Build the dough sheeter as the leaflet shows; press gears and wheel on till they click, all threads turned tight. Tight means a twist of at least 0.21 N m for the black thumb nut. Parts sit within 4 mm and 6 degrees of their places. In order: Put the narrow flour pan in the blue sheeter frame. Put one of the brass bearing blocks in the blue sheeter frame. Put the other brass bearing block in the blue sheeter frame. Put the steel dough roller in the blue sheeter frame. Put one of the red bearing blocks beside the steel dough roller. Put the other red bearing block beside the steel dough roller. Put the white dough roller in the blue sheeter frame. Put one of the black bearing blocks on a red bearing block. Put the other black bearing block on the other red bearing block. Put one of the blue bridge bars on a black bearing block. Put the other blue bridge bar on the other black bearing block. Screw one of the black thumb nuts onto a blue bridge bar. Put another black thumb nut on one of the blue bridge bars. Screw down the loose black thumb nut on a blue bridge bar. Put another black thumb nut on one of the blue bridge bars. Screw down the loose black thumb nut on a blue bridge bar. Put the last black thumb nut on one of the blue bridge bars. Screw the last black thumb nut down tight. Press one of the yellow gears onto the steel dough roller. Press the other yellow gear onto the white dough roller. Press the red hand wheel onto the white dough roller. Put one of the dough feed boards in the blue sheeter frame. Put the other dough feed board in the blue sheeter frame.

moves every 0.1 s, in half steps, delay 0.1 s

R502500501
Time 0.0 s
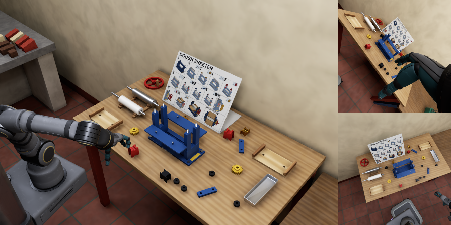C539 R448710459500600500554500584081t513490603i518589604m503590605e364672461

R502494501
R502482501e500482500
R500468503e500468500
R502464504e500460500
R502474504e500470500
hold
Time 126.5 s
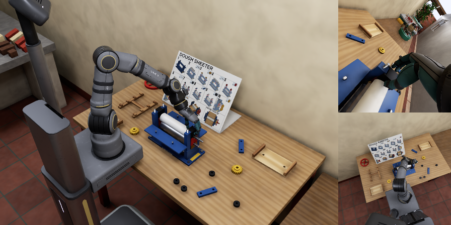C539 R517755539502600501571499429037t513514605i518564605m504564605e434664538

R525448524502494501500
R553456546500488500500
R586468565498480499500
R615494567497472500500
R632524555499464502500
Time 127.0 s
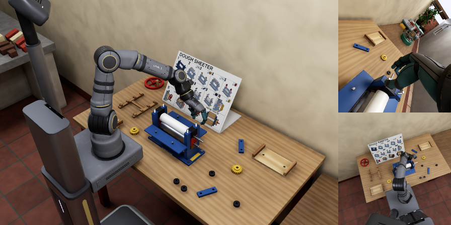C539 R529747548501600501577499436036t513515605i518564605m504564605e438667544

R639558533499460502500
R634582512500456500500
R630598498501456498500
R620608491501456498500
R616612490501458498500
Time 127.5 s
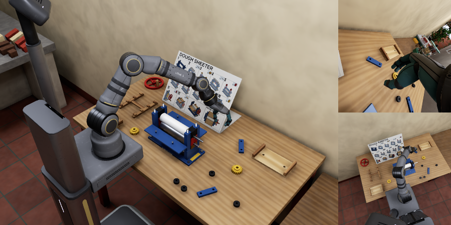C539 R556763552500600500593500462036t513515605i518564605m504564605e461681551

R610616494500462500500
R601608499501468498500
R588598504501474498500
R565580507501482498500
R541562506
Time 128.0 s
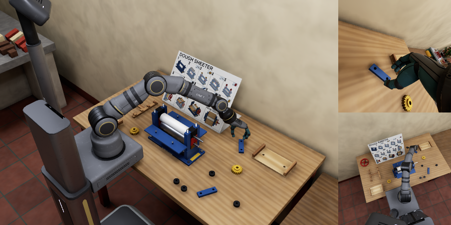C539 R576784552499600500599501484036t513515605i518564605m504564605e481702544

R519542505
R506524502
R502512501
hold
hold
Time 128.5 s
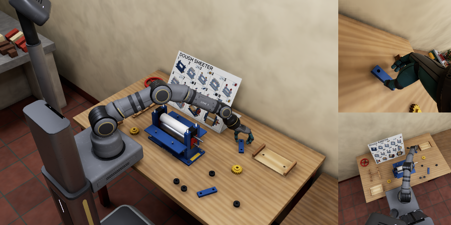C539 R579790553500600500599500485036t513515605i518564605m504564605e483708543

hold
R500498500
hold
hold
R499498502
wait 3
R498514499
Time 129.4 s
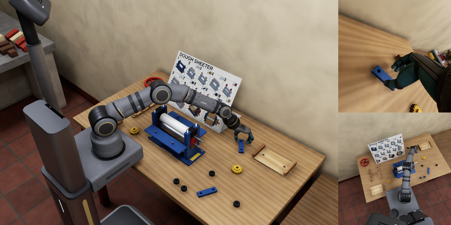C539 R579790553500600500599500485036t513515605i518564605m504564605e483708544

R500530497
R500542497
R501540498500500497500t500503500i500497500m500497500
R500528503t500505500i500495500m500495500
Ri500495500
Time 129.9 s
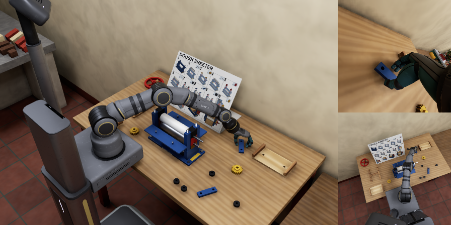C539 R579797553500600500599500485032t513517605i518561605m504561605e484712544

Rt500505500i500495500m500495500
R500500497t500505500i500495500m500495500
Rt500505500i500495500m500495500
Rt500501500i500494500m500495500
Rt500502500i500499500m499500500
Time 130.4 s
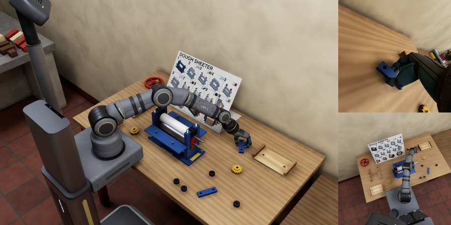C539 R579797553501600500599499485022t513521605i518555606m504555606e484712544

Rt500508498i500496499m500498499
Rt501515496i499493497m500497498
Rt501518494i499490496m500495498
R500486500t501517495
R500462500t501517495i500489497m500494498
R488432503
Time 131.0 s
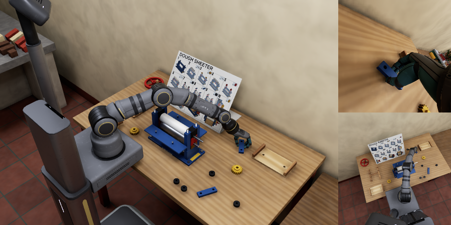C539 R579796553501600500599499485019t513523604i517554605m503555605e484711544

R467410507
R439396514500502500500
R415390519500506500500
R397390522499512502500
R388392525500518503500
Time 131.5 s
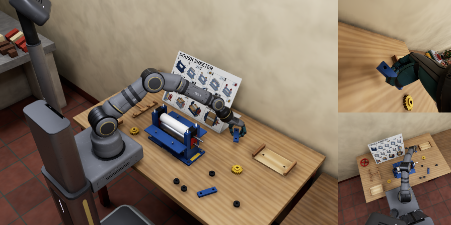C539 R567776555501600500598499483019t513523604i518554605m503555605e472690548

R383396529500524503500
R380400529502528501500
R376404531500530500500e380428506
R373408532499532502500
R370414532499532502500
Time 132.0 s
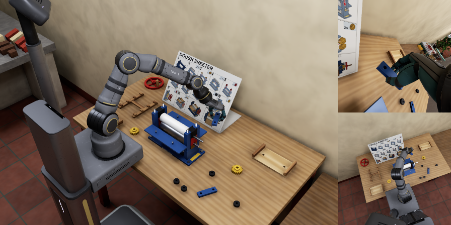C539 R541755561501600500594499465019t513523604i518554605m503555605e447673551

R366424531499534502500
R361436535499534502500
R355450535499534502500
R352464536499532502500
R351480535499530502500
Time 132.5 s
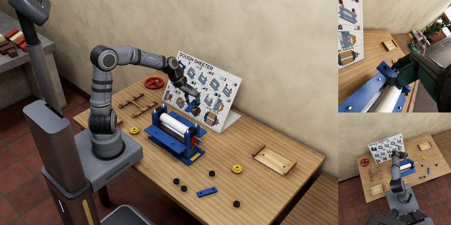C539 R512742569501600500583500444019t513523604i518554605m503555605e430664539

R355496533499526502500
R361508530499522502500
R378514525500518500500
R401516521500514500500
R432518514
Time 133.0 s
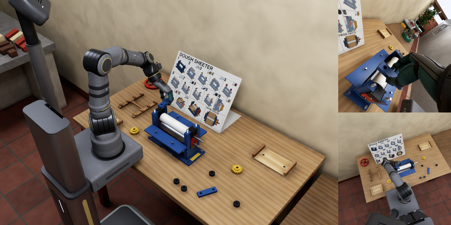C539 R485744574501600500573500432019t513523604i518554605m503555605e429662529

R462524507499506502500
R485524503
hold
R502508501
hold
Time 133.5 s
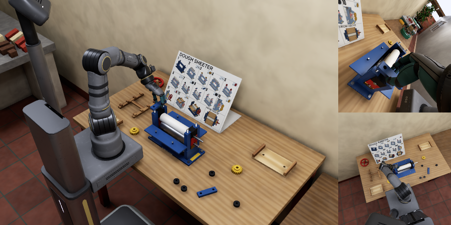C539 R480748575500600500571500430019t513523604i518554605m503555605e428662531

hold
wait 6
R503500502498500499500
R504502505494498498500
R505504506491498498500
R504502505
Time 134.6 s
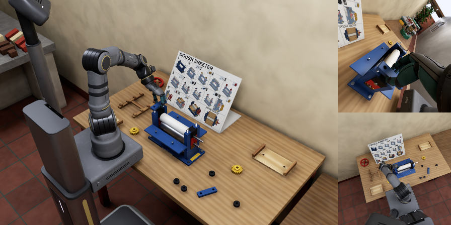C539 R480748576501600497572497431019t513523604i518554605m503555605e427662534

R503502502
R503504500
R503510500
R503512500
R502512501
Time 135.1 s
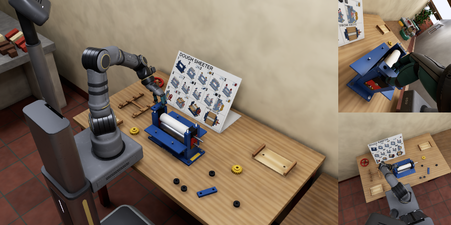C539 R480750576501600496572496431019t513523604i518554605m503555605e426663536

R500512500
R500512500
R501512498
R501512498
R501512498
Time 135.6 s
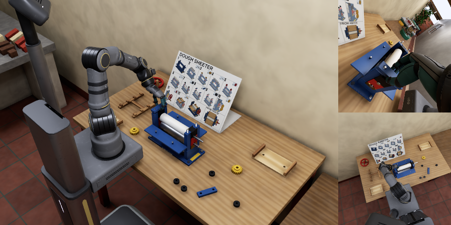C539 R480753576501600496572496431019t513523604i518554605m503555605e425663538

R503510500
R503506500
hold
hold
R503498500
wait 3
R500500500t500514496i499490497
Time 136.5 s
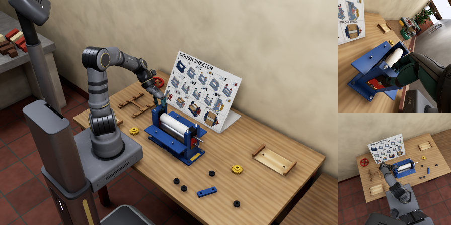C539 R480754576501600496572496431019t513523604i518554605m503555605e425663539

R500502500t500506499i500496499m500498499
Rt500499500i500501500m500501500
Rt500499500
Rt500498500i500502500m500502500
Rt500498500i500502500m500502500
Rt500496500i500505500m500505500
Rt500495500i500506500m500506500
Rt500496500
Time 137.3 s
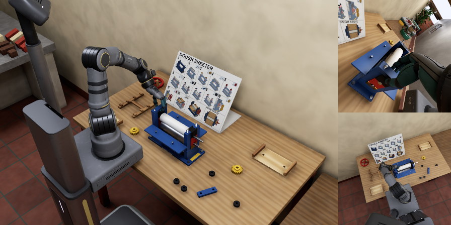C539 R480754576501600496572496431030t513518605i518560606m503560605e425663539

Rt500498500
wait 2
R503498500
R503476500
R503448500
R500428500
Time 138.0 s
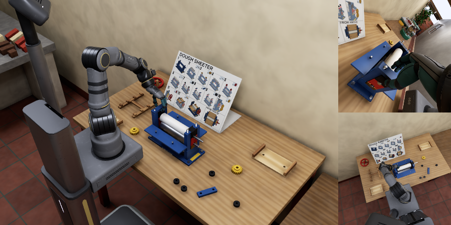C539 R480751576501600496572496431034t512516605i518563606m503563605e426663537

R501426498
R501446498
hold
hold
hold
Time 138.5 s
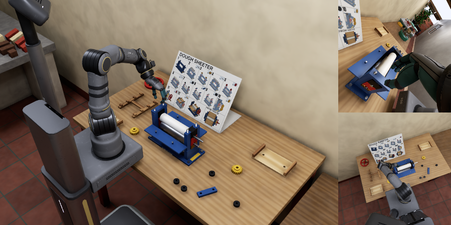C539 R480741576501600496572496431034t512516605i518563606m503563605e428662530

hold
B498498500
B491492500
B480482500
B469471499
B461463499
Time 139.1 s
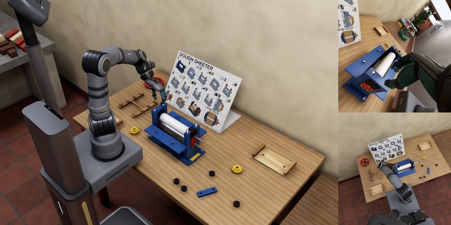C539 R480741570501600496572496431034t512516605i518563606m503563605e428662521

R501498496 B456459499
B456459500
B460463500
B468470500
B478480500
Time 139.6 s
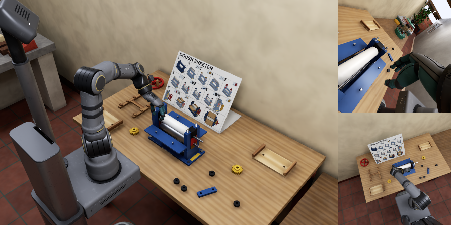C539 R479741540501600496572496431034t512516605i518563606m503563605e427662493

B490490500
hold
hold
hold
hold
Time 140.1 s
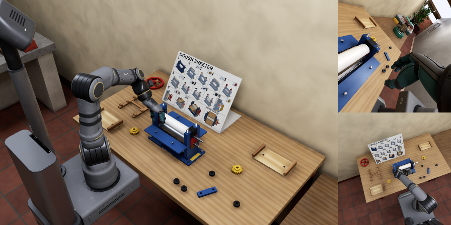C539 R480741536501600496572496431034t512516605i518563606m503563605e427662490

hold
hold
R519516482t500499500i500501500m500501500
R540534460
R569558432500504500500
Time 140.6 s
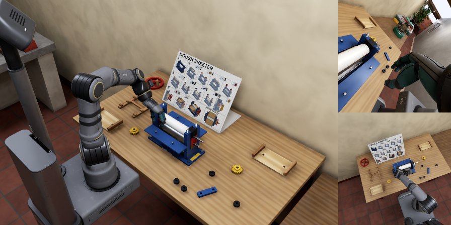C539 R482743533501600496572496431035t512516605i518563606m503564605e427662489

R587574415500508500500
R597586403503518500500
R600590398503528500500
R603592395504536498500
R606590397504542498500
